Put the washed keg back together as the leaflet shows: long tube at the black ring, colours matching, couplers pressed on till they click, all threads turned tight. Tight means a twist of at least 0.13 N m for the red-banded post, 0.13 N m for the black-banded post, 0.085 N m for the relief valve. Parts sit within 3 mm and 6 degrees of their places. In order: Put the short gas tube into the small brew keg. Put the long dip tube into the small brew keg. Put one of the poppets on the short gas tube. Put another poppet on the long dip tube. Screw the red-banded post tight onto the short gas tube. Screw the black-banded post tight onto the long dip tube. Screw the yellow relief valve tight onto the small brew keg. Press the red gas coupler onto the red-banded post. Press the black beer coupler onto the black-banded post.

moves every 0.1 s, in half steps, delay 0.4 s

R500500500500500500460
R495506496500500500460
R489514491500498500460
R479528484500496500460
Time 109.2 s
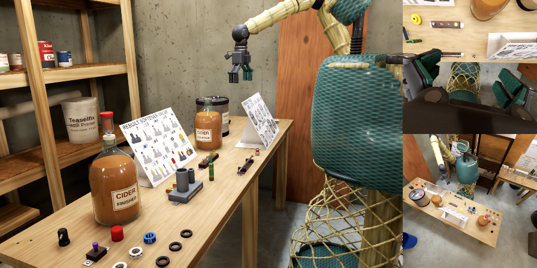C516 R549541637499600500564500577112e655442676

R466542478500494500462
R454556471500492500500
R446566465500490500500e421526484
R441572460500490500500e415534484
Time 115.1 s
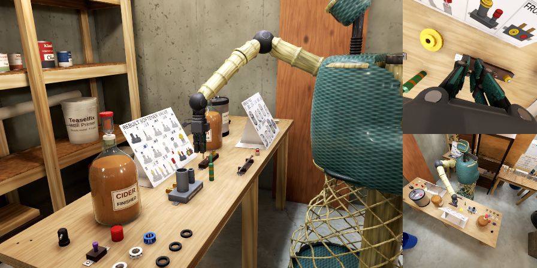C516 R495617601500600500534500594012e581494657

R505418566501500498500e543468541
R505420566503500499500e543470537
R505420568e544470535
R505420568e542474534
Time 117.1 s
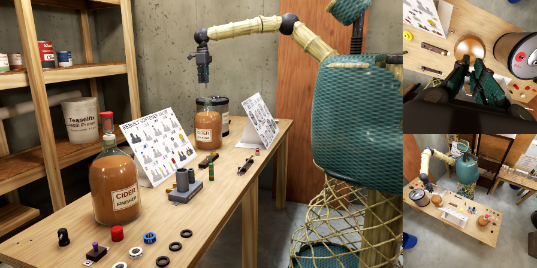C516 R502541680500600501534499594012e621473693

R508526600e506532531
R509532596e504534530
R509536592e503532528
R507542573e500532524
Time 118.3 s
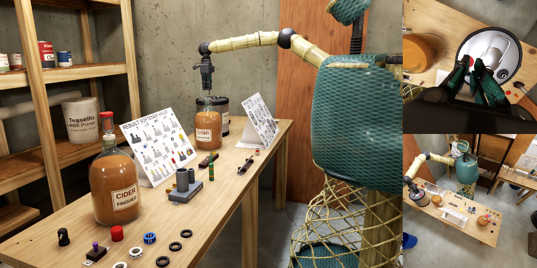C516 R506558732501600502534498594012e624491710

R504526495
R502524496
R500518500
R500512500
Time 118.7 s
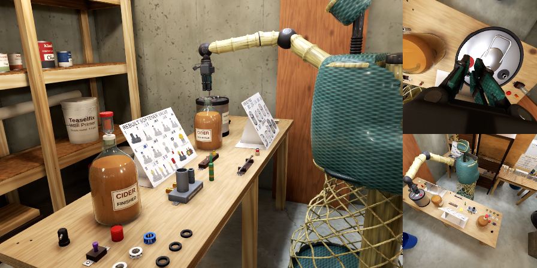C516 R506559732501600503534497594012e624491711

R501508498
R501508498
R500510500
R500516500
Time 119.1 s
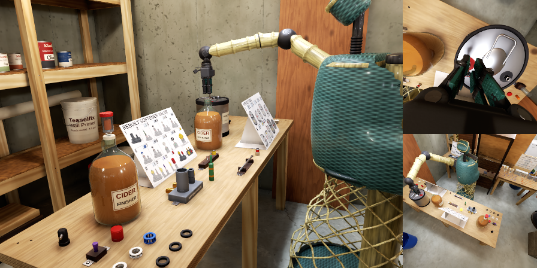C516 R507564732501600504534496594012e624491711

R500522500e499512506
R500524500e499514508
R501524498e498512505
R501520498e498508504
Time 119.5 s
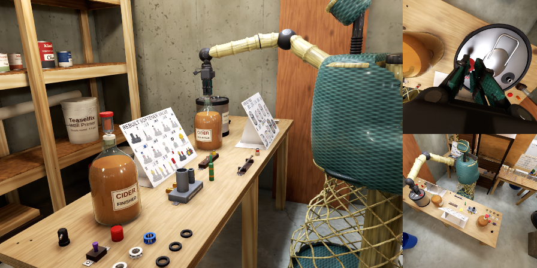C516 R507566732501600504534496594012e624492711

R501514498e498506504
hold
hold
hold
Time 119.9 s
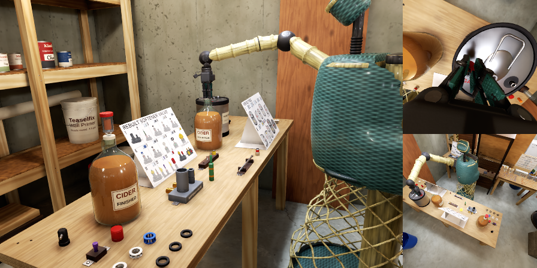C516 R507571732501600504534496594012e624494713

hold
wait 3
R500498500500500500511
hold
hold
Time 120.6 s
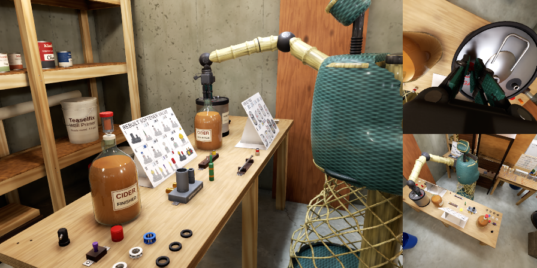C516 R507573732501600504534496594012e624495713

hold
hold
hold
R499488497
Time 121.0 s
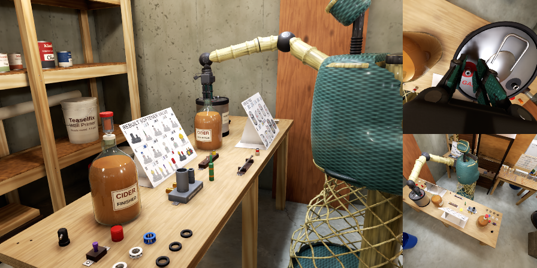C516 R507573732501600504534496594024e624495713

R500474496500502500504
R509462480497508503500
R520460461491516505500
R531460441489522506500e547466508
R537464422486526507500e557464510
R542470411484528506500e560462507
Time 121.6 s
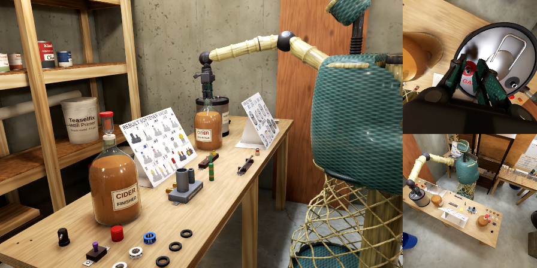C516 R507571732501600504534496594024e624494712

R544474408482528505500e561464506
R545478409482528505500e558468507
R545480409480528504500e557470506
R546486407479528504500e555474505
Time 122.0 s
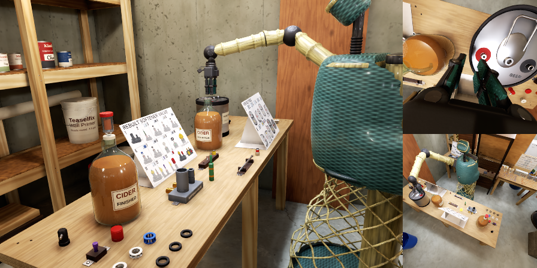C516 R513562719496600496549505587028e634486714

R545492404479528504500e551478503
R544500406479528502500e548482502
R546506407479528502500e543484502
R546512407478526501500e539488502
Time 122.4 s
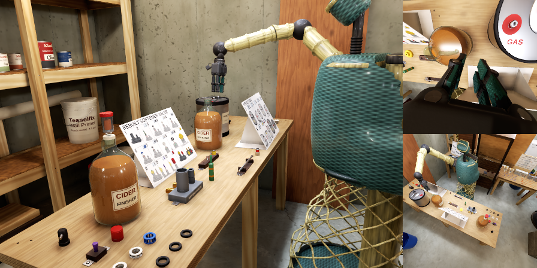C516 R523557699490598485566518573028e647478714

R545518409478526499500e532490501
R543526410478526499500e527494503
R543532410477526498500e523496504
R541538413477526498500e516498503
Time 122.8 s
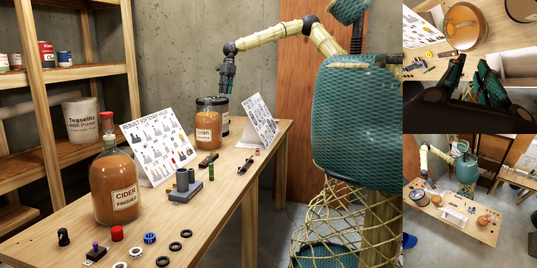C516 R532557681484596475578528556028e658473714

R542542416477524496500
R541546418476524496500
R539550419476524496500
R537558422476524496500
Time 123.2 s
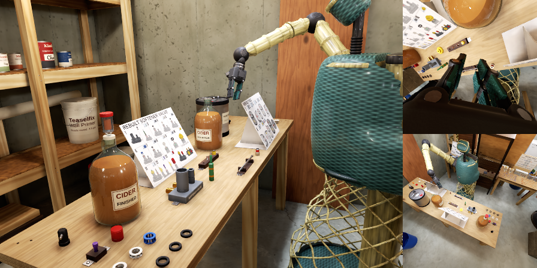C516 R543563658477590463588536532028e664470714

R535566428474524495500e476524514
R531574435475522493500e466538522
R530580443475522493500
R524588452475522493500
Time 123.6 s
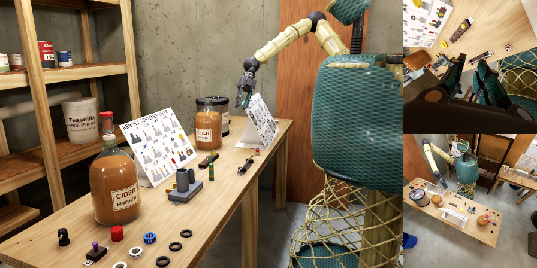C516 R552573640471584453593537508028e664469713

R520592461475520493500
R513596471473520492500
R510596483475518491500
R507586490479516493500
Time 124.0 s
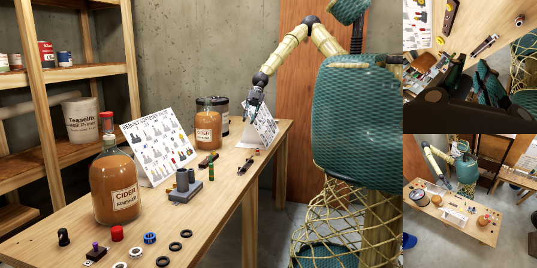C516 R559589626466575444594531485028e657475716

R502572495483512494500
R501552498491506496500
R501534498
R502516496
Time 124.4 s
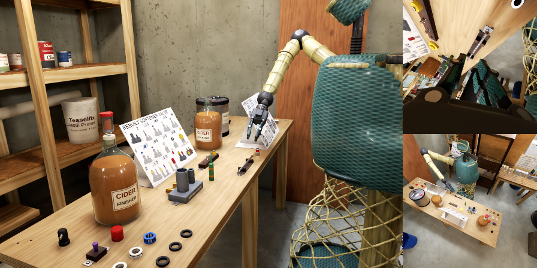C516 R562609619461566436592521466028e646495725

hold
hold
R498504504
R497510507
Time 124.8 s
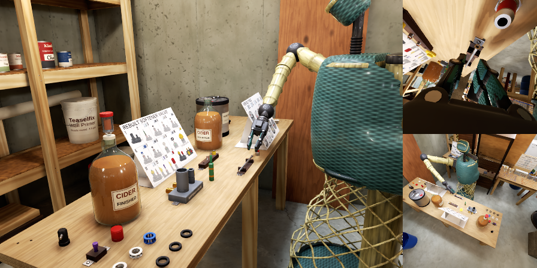C516 R562621619459562433590515459028e643511731

R499516506499502502500
R501522503
R500524500500500500500
R498524499
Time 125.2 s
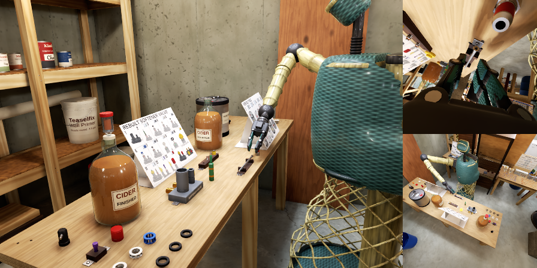C516 R562622619459562433590515460028e643512732

R498520499
R500514500
R500508500
R501504498
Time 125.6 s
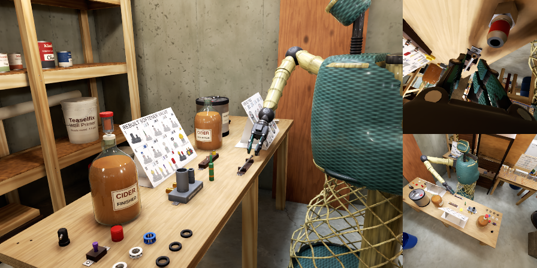C516 R562627620459562433590515459028e643516733

R501502498
hold
R500500500500500500472
hold
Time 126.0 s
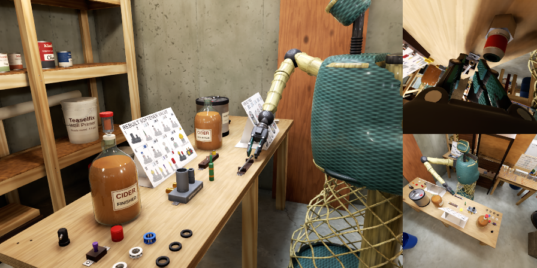C516 R562630620459562433590516459028e641520733

hold
hold
R500498500
R500490500
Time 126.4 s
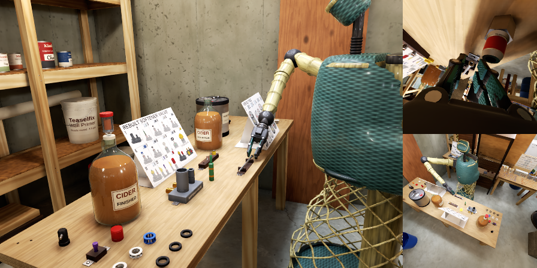C516 R562631620459562433590516459028e641520733

R501478498
R499466497
R498462499
R500476500
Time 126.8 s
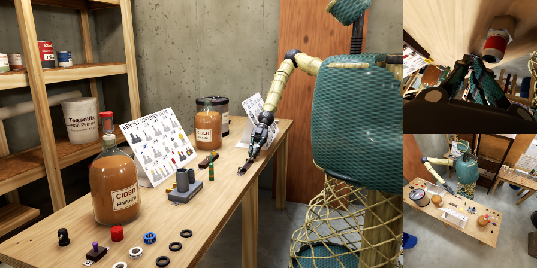C516 R562631620459562433590516459012e641520733

R500492500
hold
hold
hold
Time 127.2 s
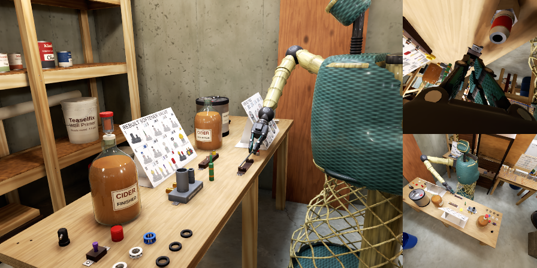C516 R562625619459562433590516459012e643514732

R500492500
R499482502502500501500
R498470505505500498500
R496460509508500497500
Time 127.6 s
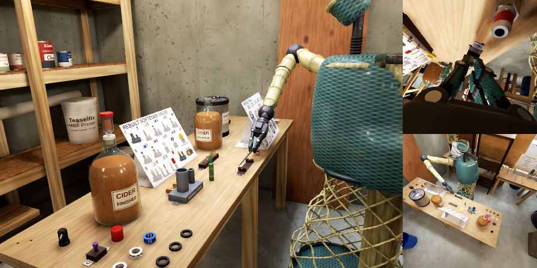C516 R562623620459562433590516459012e644513732

R494450517511500494500
R492442527514500493500
R489432539517500492500e529394450
R486426546519500491500e536392444
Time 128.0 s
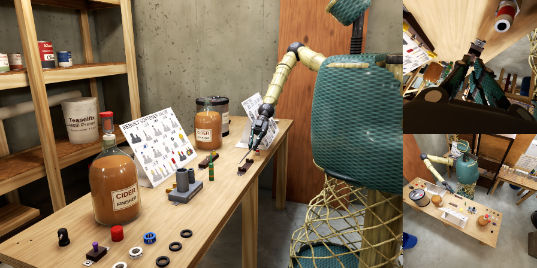C516 R562619620459563434590516459012e645508731

R483420552522500490500
R482416555522500490500
R483416558522500490500
R482416560524500491500
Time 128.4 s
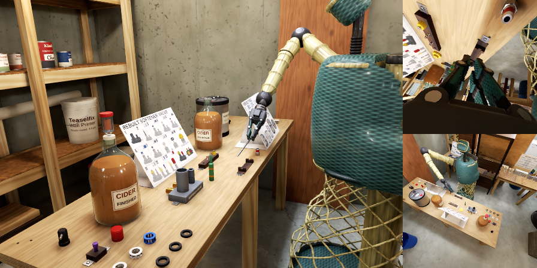C516 R560607626462571441591516461012e649487721

R482416560524500491500e533428431
R481416557523500488500e529440436
R482418560522500490500e524446436
R482418560522500490500e519450438
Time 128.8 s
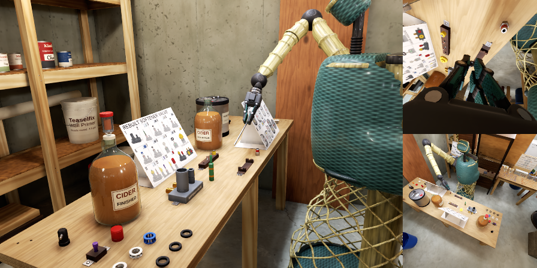C516 R557589638467582454592516463012e658464707

R482416560525500489500e512456440
R482416560525502489500e508460442
R482416560522502490500
R481416562522500490500
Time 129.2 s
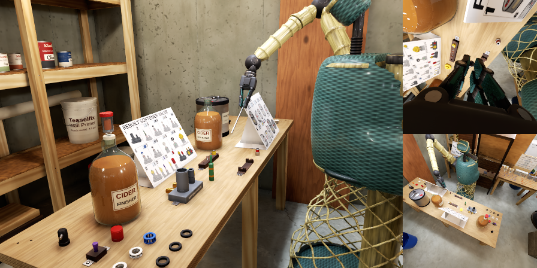C516 R553570652474591468593515466012e665450693

R481418562524500491500
R480420563525500489500e487480455
R478424569523500488500
R477430575522500490500
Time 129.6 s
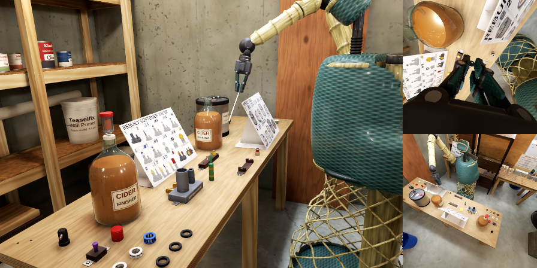C516 R550551665481597484594513468012e668442681

R475438581524500491500
R476442583525500489500e460500476
R474450587525500489500e456506485
R471460594525500489500e450508489
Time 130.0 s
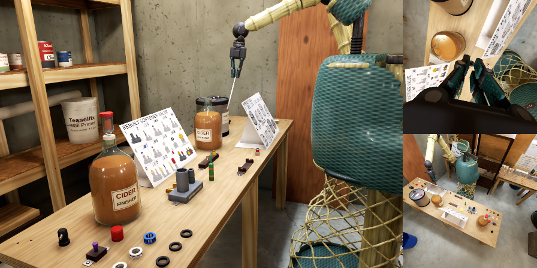C516 R546533679488599501595511470012e666437671

R471466599524500491500
R471472599524500491500
R471480599525500489500
R470486601525500489500e439528503
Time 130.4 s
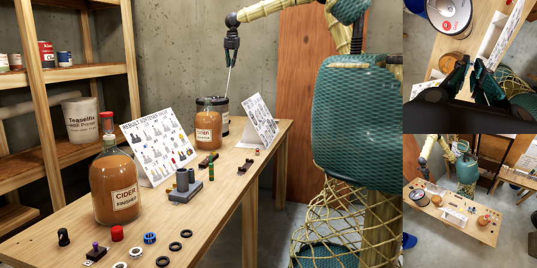C516 R541521695495599516596509472012e658437666

R469490602525500489500e440532511
R471494603522500490500e439534510
R472496597522500490500e439536510
R472500591524498491500e442538511
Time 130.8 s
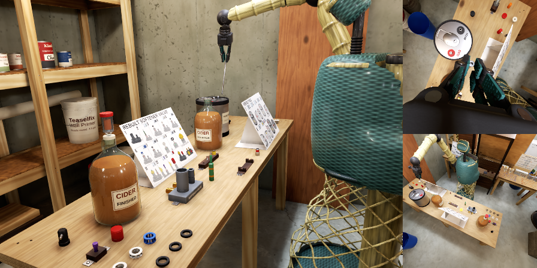C516 R535514716502595532596507473012e646441665

R475506581521498492500e449536512
R480514568517500492500
R487522549514500493500
R491530531511500496500
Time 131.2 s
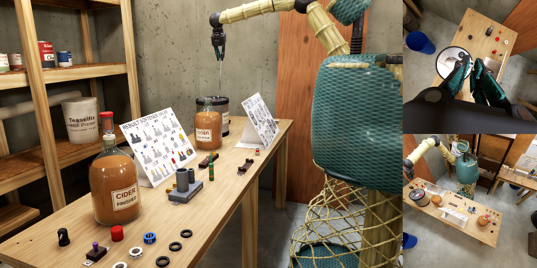C516 R528512741511587548596503473012e632448668

R494528513507498499500
R498522504
R500510500
hold
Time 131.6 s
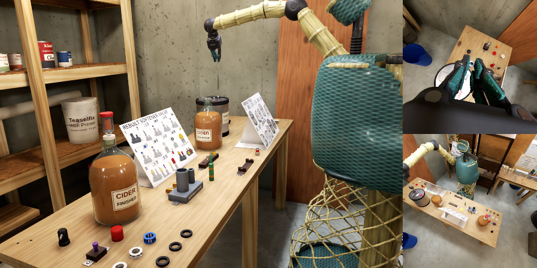C516 R524514756516580558596500473012e623456671

R501500498
hold
R500502500
R501510498
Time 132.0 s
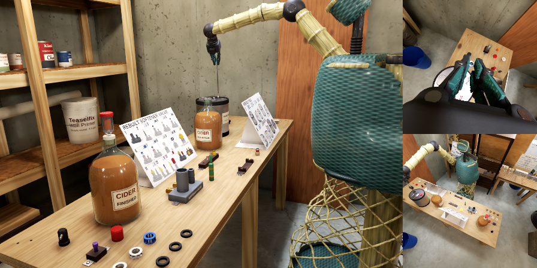C516 R523519758516578561597500474012e621457670

R500520496
R500518496
R501512498
R500508500
R500506500
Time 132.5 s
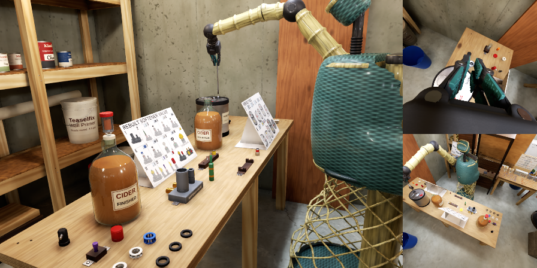C516 R523521757516578561597500474012e621457670

R500506500
R500508500e499502506
R501508498e499502506
R501508498e499502502
